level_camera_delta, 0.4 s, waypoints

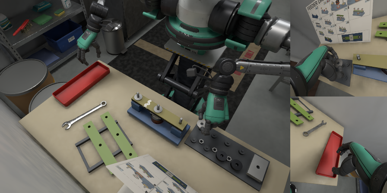R -272 588 670, 1 100 0, -75 0 -66, 54, tips 14 12 124, 24 82 125, 6 82 126, -10 40 66, -21 39 60. L 184 593 310, -17 99 1, 4 0 100, 16, tips 18 -26 107, 18 -68 108, 6 -45 62, -10 -43 56, -22 -42 51. Base. Camera 1542, -2 80 60, 100 3 0

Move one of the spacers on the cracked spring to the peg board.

R500500500t500499500i500500501m500500500r500500500l501500500 L511514487500519500485t500496498i501505498m500500500r500500500l501501501 B500500500
